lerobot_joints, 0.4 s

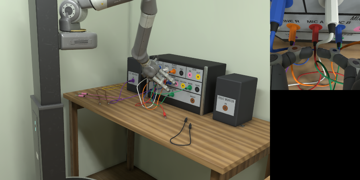R joints 40 66 32 125 9 -43 58, 603 8 146, 63 18 -75, 22 -97 -5, 7, tips 0 -17 157, 30 117 163, 0 14 158, -30 114 165. Torso joints 989. Camera -421 -1528 599, 47 84 -27, 88 -48 3
{"j1.pos": 40.1, "j2.pos": 66.3, "j3.pos": 32.1, "j4.pos": 125.0, "j5.pos": 9.4, "j6.pos": -42.9, "j7.pos": 57.6, "grip.pos": 5, "thumb_x.pos": 0.0, "thumb_y.pos": -16.7, "thumb_z.pos": 156.8, "index_x.pos": 30.3, "index_y.pos": 117.5, "index_z.pos": 162.8, "middle_x.pos": 0.0, "middle_y.pos": 13.6, "middle_z.pos": 158.1, "ring_x.pos": -30.3, "ring_y.pos": 114.0, "ring_z.pos": 165.3, "t1.pos": 988.5}

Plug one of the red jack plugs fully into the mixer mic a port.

{"j1.pos": 43.5, "j2.pos": 66.0, "j3.pos": 31.7, "j4.pos": 131.6, "j5.pos": 8.5, "j6.pos": -50.9, "j7.pos": 58.4, "grip.pos": 15, "thumb_x.pos": 0.0, "thumb_y.pos": -24.0, "thumb_z.pos": 158.7, "index_x.pos": 30.3, "index_y.pos": 124.7, "index_z.pos": 156.7, "middle_x.pos": 0.0, "middle_y.pos": 22.7, "middle_z.pos": 160.2, "ring_x.pos": -30.3, "ring_y.pos": 124.7, "ring_z.pos": 157.3, "t1.pos": 988.4}
